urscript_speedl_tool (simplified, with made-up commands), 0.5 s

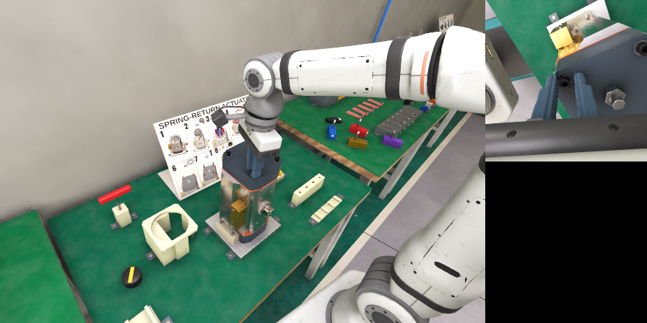R 60 406 455, 0 100 0, -38 1 92, 19. Base. Camera 1451, 5 65 76, 100 -8 0

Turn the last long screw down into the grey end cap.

speedl(in_tool([0.000, 0.000, 0.001, -0.01, 0.00, -1.78]), a=5)
rq_move(212)
set_base([0.000, 0.000, 0.000])
